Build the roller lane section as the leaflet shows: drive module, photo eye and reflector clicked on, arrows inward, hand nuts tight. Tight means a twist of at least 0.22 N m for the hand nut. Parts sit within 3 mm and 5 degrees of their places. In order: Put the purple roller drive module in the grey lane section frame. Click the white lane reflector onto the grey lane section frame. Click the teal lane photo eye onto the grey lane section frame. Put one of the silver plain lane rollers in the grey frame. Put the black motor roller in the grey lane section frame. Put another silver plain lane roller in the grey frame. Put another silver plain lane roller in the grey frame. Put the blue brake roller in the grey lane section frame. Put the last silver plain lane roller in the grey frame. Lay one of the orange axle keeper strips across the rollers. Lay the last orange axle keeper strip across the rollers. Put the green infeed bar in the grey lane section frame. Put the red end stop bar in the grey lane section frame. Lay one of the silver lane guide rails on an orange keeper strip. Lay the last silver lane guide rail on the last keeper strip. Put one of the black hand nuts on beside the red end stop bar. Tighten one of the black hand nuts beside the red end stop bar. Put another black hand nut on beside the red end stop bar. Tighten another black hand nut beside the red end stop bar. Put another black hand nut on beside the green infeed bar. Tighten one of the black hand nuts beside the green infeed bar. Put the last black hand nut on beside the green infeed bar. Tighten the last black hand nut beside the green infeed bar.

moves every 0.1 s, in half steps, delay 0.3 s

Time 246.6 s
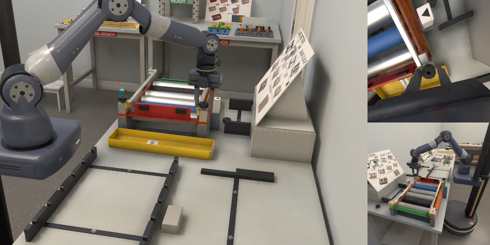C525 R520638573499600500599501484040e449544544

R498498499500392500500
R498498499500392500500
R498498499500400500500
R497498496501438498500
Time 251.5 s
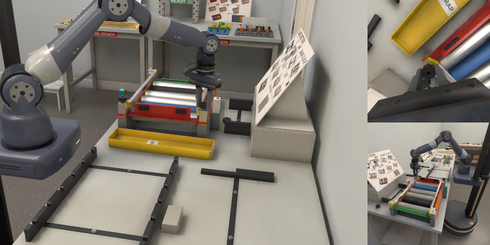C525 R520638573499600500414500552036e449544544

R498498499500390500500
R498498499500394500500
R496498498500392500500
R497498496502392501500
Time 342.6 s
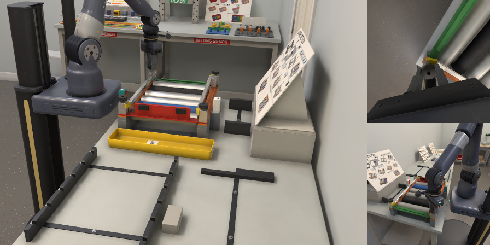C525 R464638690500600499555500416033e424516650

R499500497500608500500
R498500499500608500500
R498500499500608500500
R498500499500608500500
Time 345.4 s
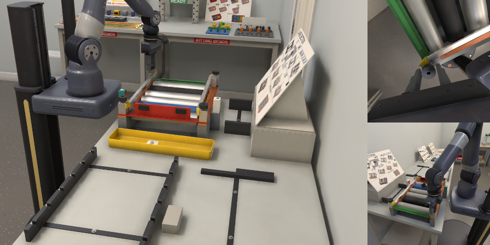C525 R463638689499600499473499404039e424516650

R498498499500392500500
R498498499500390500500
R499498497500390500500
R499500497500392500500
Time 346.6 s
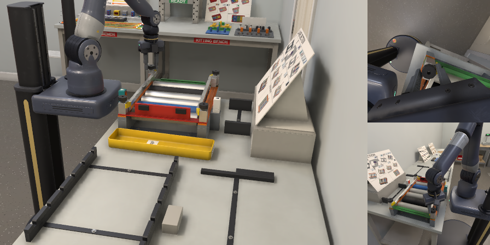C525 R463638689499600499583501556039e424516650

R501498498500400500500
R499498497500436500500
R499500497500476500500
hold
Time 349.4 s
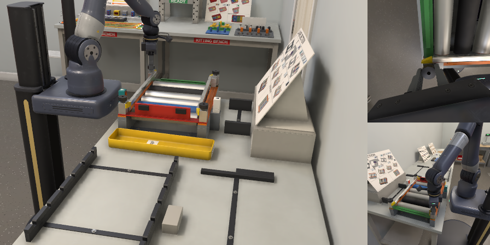C525 R464638690499600499499499400031e425516650

R499500497500564500500
R499500497500556500500
R499500497500552500500
R499500497500552500500
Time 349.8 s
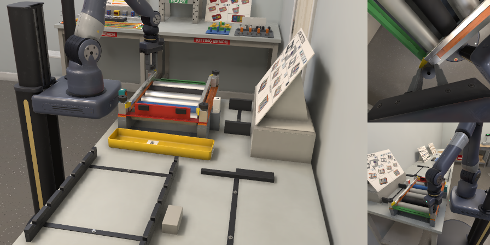C525 R464638690499600500435499424031e425516650

R499500497500554500500
R498500499500554500500
R498500499500550500500
R499500497500534500500
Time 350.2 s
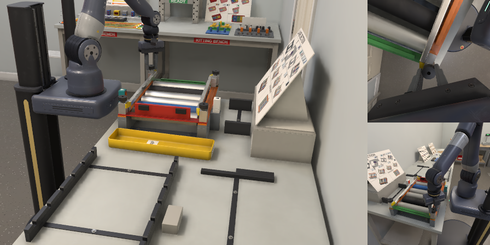C525 R463638689499600500411499455031e425516650

R499500497500516500500
hold
hold
R499500497500506500540
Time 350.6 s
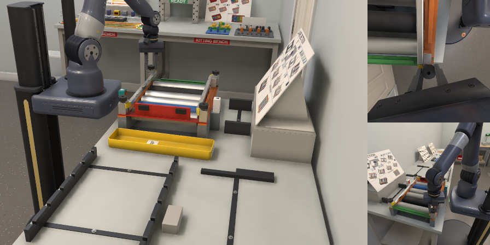C525 R463638690499600500401499485031e424516650

R499500497500506500540
R501498498500504500540
R501498498500502500532
R499498497500500500500
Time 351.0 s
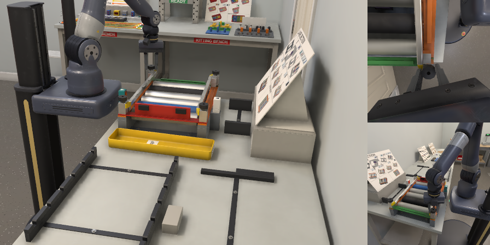C525 R463638690499600500401499486034e424516650

hold
hold
hold
R500488500
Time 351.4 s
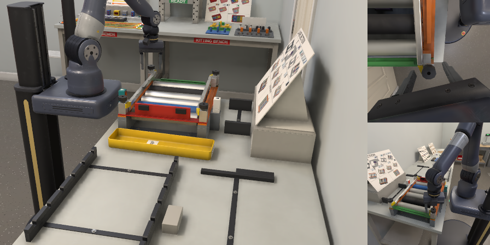C525 R463638689499600499401499488074e425516650

R500468500
R499444497
R499426497
R499418497
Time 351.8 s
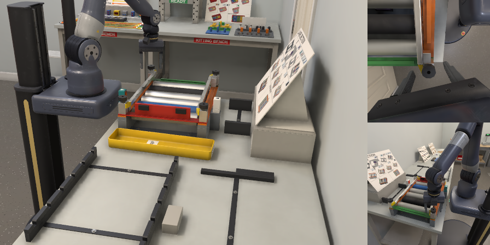C525 R463637690499600499401499488075e424516649

R499420497
R499428497
R499444497
R499466497
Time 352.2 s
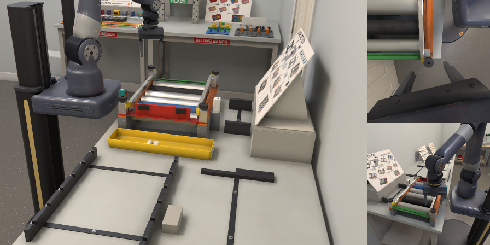C525 R463621690499600500401499488075e417512642

R499486497
hold
hold
hold
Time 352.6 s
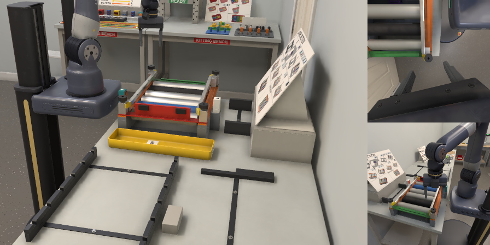C525 R463611689499600500401499488075e412511637

hold
hold
hold
hold
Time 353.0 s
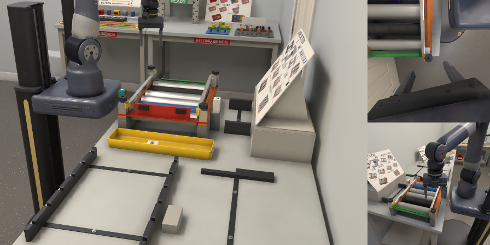C525 R463611689499600499401499488075e412511637

hold
hold
hold
hold
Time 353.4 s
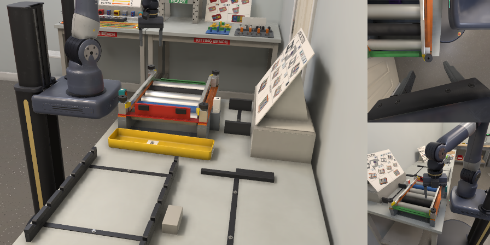C525 R463611689499600499401499488075e412511637

done
